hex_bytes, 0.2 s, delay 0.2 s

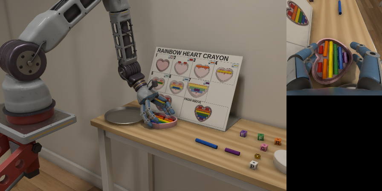R 63 502 1136, 52 70 -49, -68 0 -73, 85, tips 18 -51 147, 18 50 147, -18 58 146, -18 -58 146. Base. Camera 535, -1 33 94, 100 3 0

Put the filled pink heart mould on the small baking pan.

82C8007D88008008005058008008008008008008007DF808800826807800800800
